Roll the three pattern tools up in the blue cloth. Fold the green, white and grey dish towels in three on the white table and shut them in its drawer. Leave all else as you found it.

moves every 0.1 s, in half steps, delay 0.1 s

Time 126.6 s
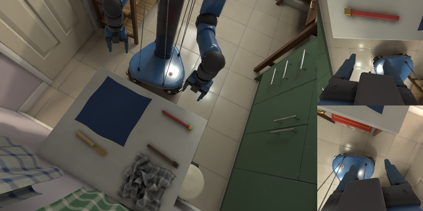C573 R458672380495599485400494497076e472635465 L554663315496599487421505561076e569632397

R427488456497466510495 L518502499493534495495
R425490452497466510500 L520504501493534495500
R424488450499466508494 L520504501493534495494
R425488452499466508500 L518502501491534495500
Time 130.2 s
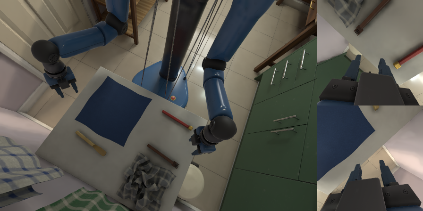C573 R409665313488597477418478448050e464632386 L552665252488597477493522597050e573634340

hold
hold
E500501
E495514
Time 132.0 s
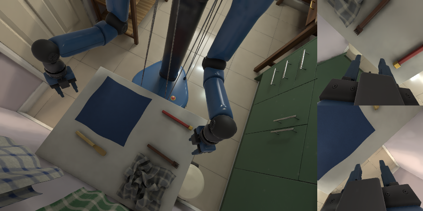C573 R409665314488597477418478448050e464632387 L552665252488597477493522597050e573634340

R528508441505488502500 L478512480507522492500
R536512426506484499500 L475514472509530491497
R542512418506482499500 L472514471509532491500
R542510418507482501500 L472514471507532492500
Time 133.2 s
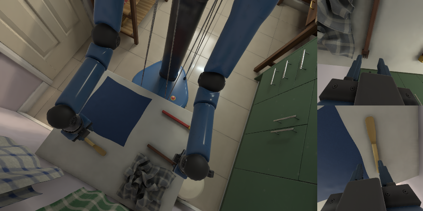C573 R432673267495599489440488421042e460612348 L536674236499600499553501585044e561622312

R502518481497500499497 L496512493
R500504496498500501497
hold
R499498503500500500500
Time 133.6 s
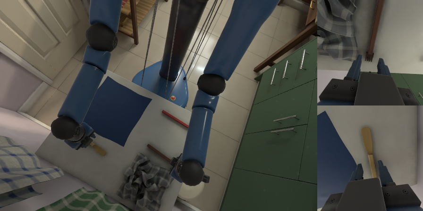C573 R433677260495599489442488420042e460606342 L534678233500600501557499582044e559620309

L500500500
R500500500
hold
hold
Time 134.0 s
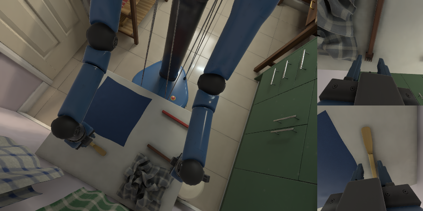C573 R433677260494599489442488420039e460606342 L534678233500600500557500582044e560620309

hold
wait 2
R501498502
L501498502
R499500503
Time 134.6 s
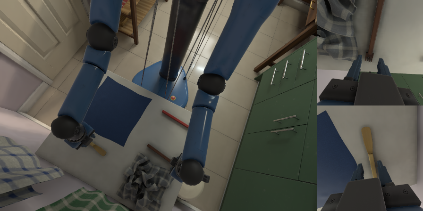C573 R433677260494599489442488420039e460607342 L534678233500600500557500582044e560620309

hold
hold
R499506498 L500508500
R501516497 L500516500
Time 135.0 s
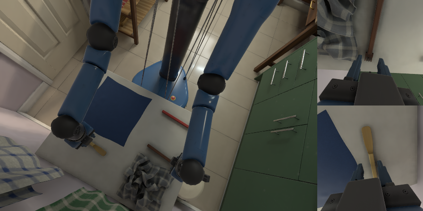C573 R433677260494599489442488420039e460607342 L534678233500600500557500582044e560620309

R500524496 L497524499
R497528495 L497530499
R497524495 L498526501
R498518496 L500518500
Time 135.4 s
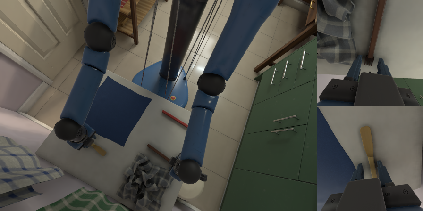C573 R433683260494599489442488420039e459604340 L534684233500600500557500582044e559620309

R499508498 L500510500
hold
hold
hold
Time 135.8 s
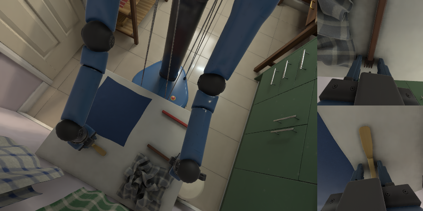C573 R433684259494599489442488420039e459601338 L534685233500600500557500582044e559620308

hold
hold
L500502500
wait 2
R500504500500500500461 L500502500500500500460
L500502500500500500460
L500502500500500500460
hold
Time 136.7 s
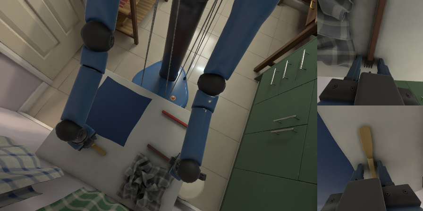C573 R433684259494599490442488420039e458601337 L534685233500600500557500582044e559620308

hold
L499502498500500500468
hold
hold
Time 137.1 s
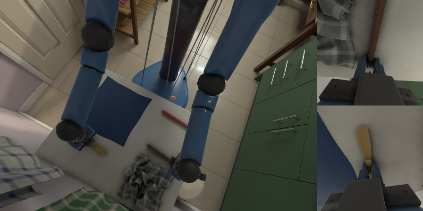C573 R433685259494599489442488420013e458601338 L534685233500600500557500582023e559620308

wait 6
R500502500
hold
hold
R501496502 L498496501
R503488505 L499488503
R505478509 L499476503
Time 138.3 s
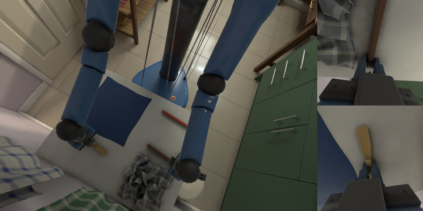C573 R433685259494599490442488420013e459602338 L534685233500600500557500582023e559620309

R507472514 L498470505
R507468514 L499468507
R506470512 L499468507
R505476511 L498476505
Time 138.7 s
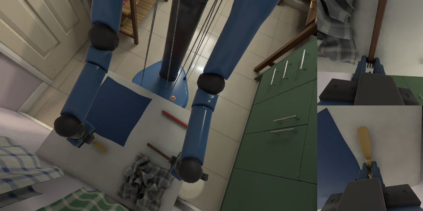C573 R434679262494599489442488420013e461608344 L534679234500600500557500582023e559621310

R505484509 L499484503
hold
R501498502 L500496500
hold
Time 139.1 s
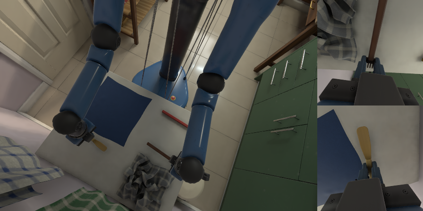C573 R435675264494599489442488420013e461611346 L533675235500600500557500582023e559621310

hold
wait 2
R504500512502498499500 L485500514500498500500
R508500525504496498500 L466500531500496500500
R512502541505494497500 L448500548500492500500
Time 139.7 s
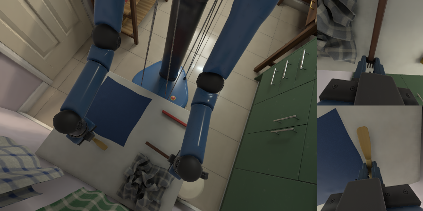C573 R436675265495599490443489419013e462612347 L531676237500600500556500583023e559621311

R517504552505492497500 L436498559500492500500
R519504555507492496500 L431498564500492500500
R519504555507492496500 L429498563501490502500
R519504555507492496500 L430500562501490502500
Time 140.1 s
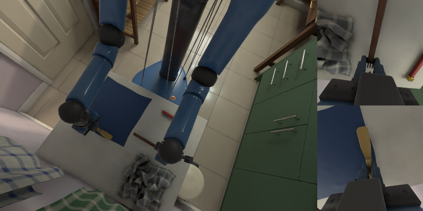C573 R439676276498600494447494415013e464618355 L517675250500600500550500586023e555625319

R518508554507492496500 L431500559500492500500
R514514542507494496500 L445500550500494500500
R512520532 L459500539
R508524521502498499500 L472500525501498502500
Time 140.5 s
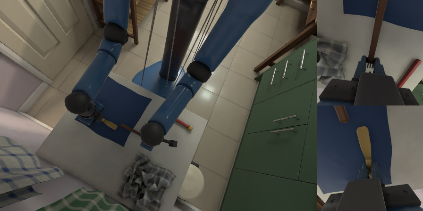C573 R443679287500600499451499413013e466624363 L503675262500600499545500589023e551626325

R506528513 L481500516
R505522506 L488498511
R504516504 L492498506
R501508502 L496500504
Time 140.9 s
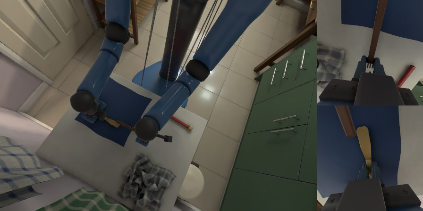C573 R444684289500600500452500412013e467626366 L499675265500600500545500589023e550627326

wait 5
R501498502
hold
L500498500
hold
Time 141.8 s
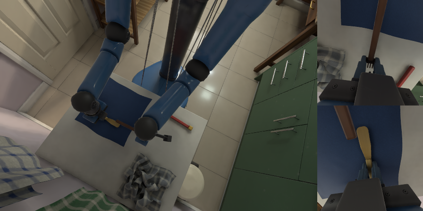C573 R444684290500600500452500412013e467626366 L499675265500600500545500589023e550627327

hold
R500500500500500500517
hold
hold
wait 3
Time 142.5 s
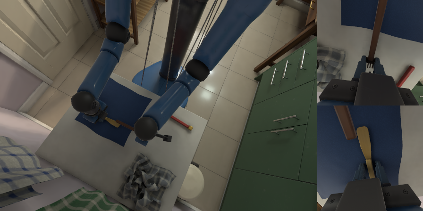C573 R444685290500600500452500412030e467626366 L499675265500600500545500589023e550626327

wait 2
R500478500 L493502508
R496458502500500500503 L483504515
R477450503496500502500 L463508528
R451450505495498503506 L441510539
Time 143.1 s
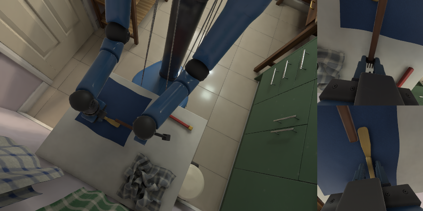C573 R444681290500600500452500412030e467626366 L498676267500600500545500589023e549627327

R426464508495498503500 L427510541
R411478509496498504510 L421510542
R407486507494496505500 L421512544
R416486507494496505500 L428514539
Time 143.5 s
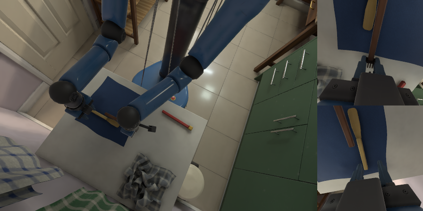C573 R429672291498600496453495412040e462625366 L482678276500600500545500589023e542624328

R450492507 L455514523
R485496501498500501500 L486512507
hold
hold
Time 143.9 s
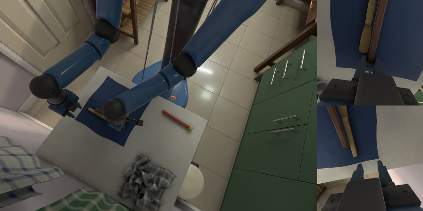C573 R417670292496600492455492411040e458624366 L472682281500600500545500589023e536622329

L502500499
hold
hold
L500504500
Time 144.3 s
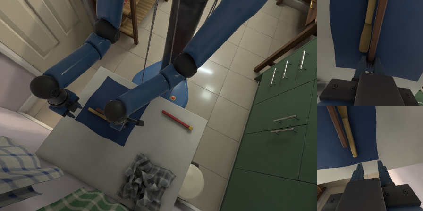C573 R418670292496600492455491411040e458624366 L472682281500600500545500589023e537622329

L499510498
L499512498
L499512498
hold
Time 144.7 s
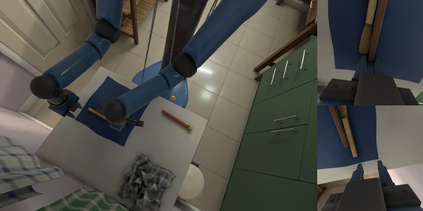C573 R417670292496600492455491411040e458624366 L472684281500600500545500589023e536622328

L500502500
hold
hold
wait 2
L501500502500500500511
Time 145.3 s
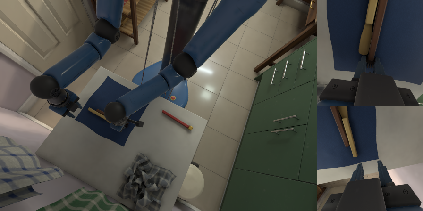C573 R417670292496600492455491411040e458624366 L472685281500600500545500589023e536621328

hold
hold
hold
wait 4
L504480498
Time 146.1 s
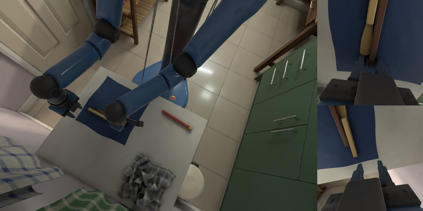C573 R417670292496600492455491411040e458624366 L472685281500600500545500589034e536621328

L511460499
L532454502500502500500
L557460502
R501498502 L578474503500502500500
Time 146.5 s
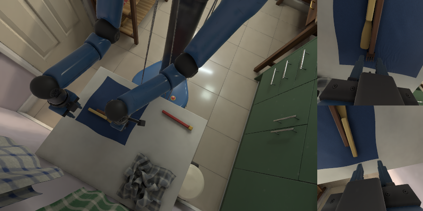C573 R417670292496600492455491411040e458624366 L475678281500600500545500589034e539623329

L589490507500504500503
L591498508
L591500508501504497500
L589500507501504497500
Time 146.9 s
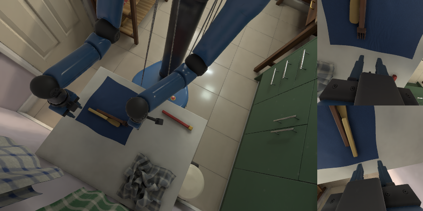C573 R417670292496600492455491411040e458624366 L494675282499600500547501588037e552630336

L589498507500504500500
L591498508500504500500
L591498508501504497500
L589498507499504498503
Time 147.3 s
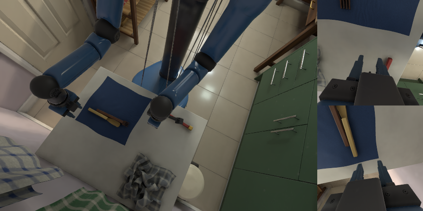C573 R417670292496600492455491411040e458624366 L514674284499600500550500587037e564634343

L589500507500504500500
L584506507
L572514506501502497500
L548522503
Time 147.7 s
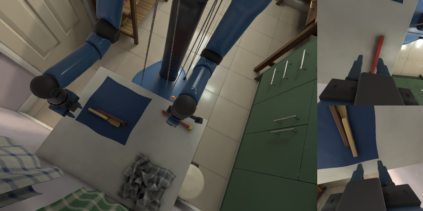C573 R417670292496600492455491411040e458624366 L533675285499600500552500585040e573636352

L522524500
L509514500
hold
hold
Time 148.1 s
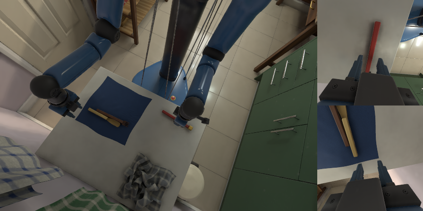C573 R417670292496600492455491411040e458624366 L540679286500600501553499585040e575636356

hold
hold
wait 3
L500512500498500501500
L500524500
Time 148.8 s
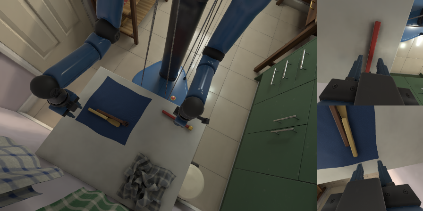C573 R417670292496600492455491411040e458624366 L540679285500600500553500585040e575636356

L501528502
L499526503
L499516503
hold
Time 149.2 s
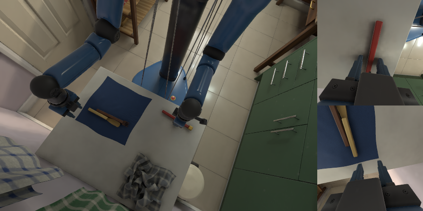C573 R417670292496600492455491411040e458624366 L540685286500600500553500585040e575636357

hold
L500500500500500500460
hold
hold
hold
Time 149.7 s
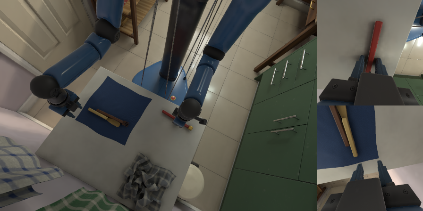C573 R417670292496600492455491411040e458624366 L540685286500600500553500585025e575636357

hold
hold
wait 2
L495480498
L485458496
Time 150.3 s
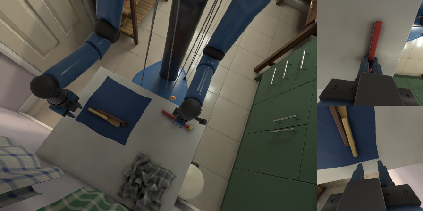C573 R417670292496600492455491411040e458624366 L540685286500600500553500585013e575636357

L462448495
L439450495501498502500
L419468498501496502500
L407488502500496500500
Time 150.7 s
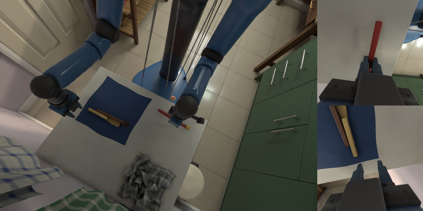C573 R418670292496600492455491411040e458624366 L534676285500600499553501585013e572636351

L403498504500496500500
L403498504501494502500
L403498504501494502500
L403498502501496502500
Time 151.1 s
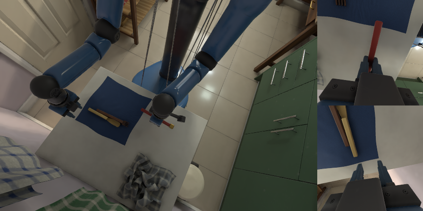C573 R417670292496600492455491411040e458624366 L511674285500600500549500587013e563634343

L403498502501496502500
L403496504500496500500
L403496504498496501500
L403496502499494503500
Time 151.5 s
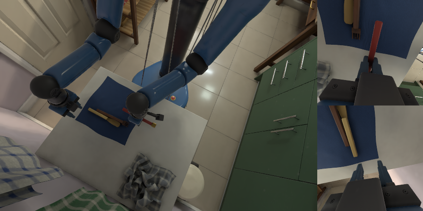C573 R417670292496600492455491411040e458624366 L492674286500600500546500589013e549629336

L403498502501494502500
L405498503501496502500
L418504506
L436512506498498501500
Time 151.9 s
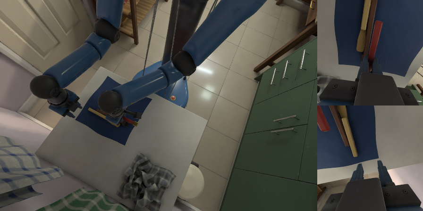C573 R417670292496600492455491411040e458624366 L467673287500600500543500591013e534621330

L462518504
L481520503501498502500
L493524504
L495522503500500500500
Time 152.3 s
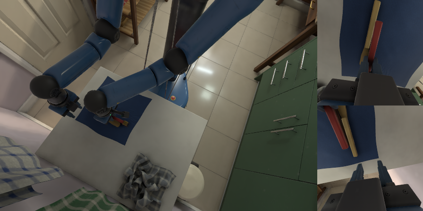C573 R417670292496600492455491411040e458624366 L457677288500600500541500591013e526616328

L496518502
L496512502
L498506501
hold
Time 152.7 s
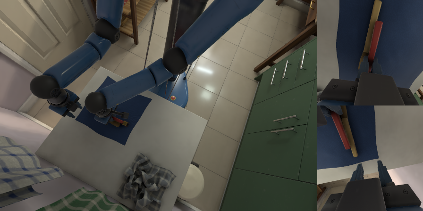C573 R417670292496600492455491411040e458624366 L456681288500600500541500591013e525615328

hold
hold
hold
L500500500500500500511
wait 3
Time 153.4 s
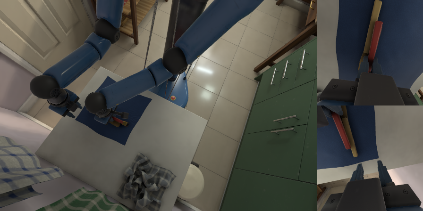C573 R417670292496600492455491411040e458624366 L456682288500600500541500591013e525615328

hold
hold
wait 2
L501490502
L504478498
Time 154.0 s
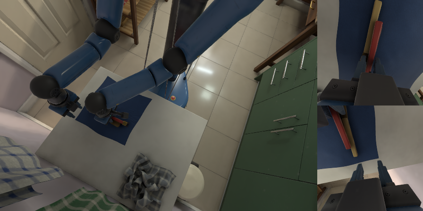C573 R417670292496600492455491411040e458624366 L456681288500600500541500591024e525615328

R503502496 L505468488
R506506490502500499495 L509462473500502500505
R515512481505500497500 L517474449500504500500
R520518472507500496492 L525494429500504500508
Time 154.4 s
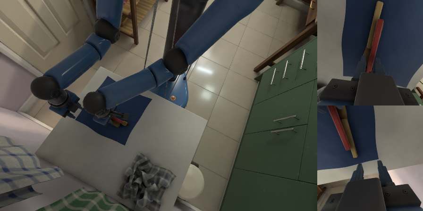C573 R418671292496600493455492411040e458623365 L457676286500600500541500591024e526615327

R522522469509500495500 L527504419500504500500
R521522471509500495500 L524508423500504500500
R515524481 L515518445
R509524491 L507526470
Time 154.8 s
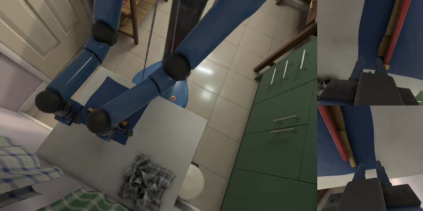C573 R423676285500600500455500411032e457618358 L463675269500600500545500589032e526610318

R504516498 L502518490
L499504498
hold
hold
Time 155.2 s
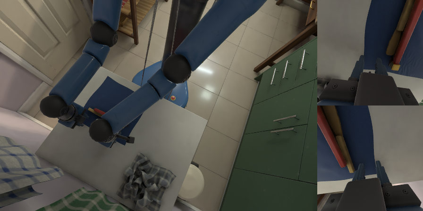C573 R424679284500600500455500411032e457618356 L464679265500600500545500589032e524607315

R501504502 L500506500500502500500
R501512502 L501514502
R501520502 L501518502
R501522502 L501522502499500498500
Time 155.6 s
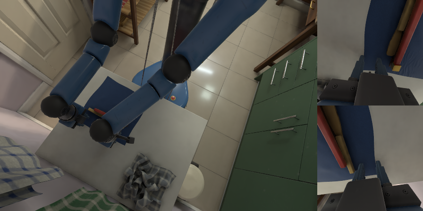C573 R424680284500600500455500411032e457618357 L464680264500600500546500589032e524606315

R501518502 L500520500
R500512500 L500514500
R500506500
hold
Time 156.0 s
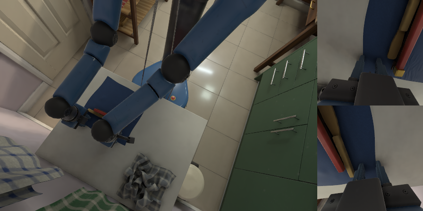C573 R424685284500600500455500411032e457618357 L464685265500600500546500589032e523605314

hold
R500500500
R500504500 L500504500
R500506500 L500506500
R500510500 L503506501
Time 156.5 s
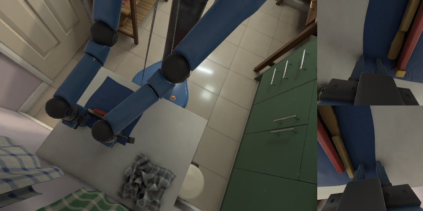C573 R424685284500600500455500411032e457618356 L464685265500600500546500589032e523605314

L502508499
hold
R500508500502500499494 L500508500500500500494
hold
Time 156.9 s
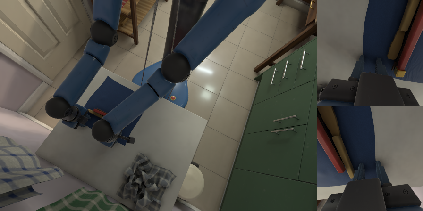C573 R424685284500600500455499411032e457617356 L464685265500600500546500589032e522604313

R500510500
hold
L502506499
R501508502
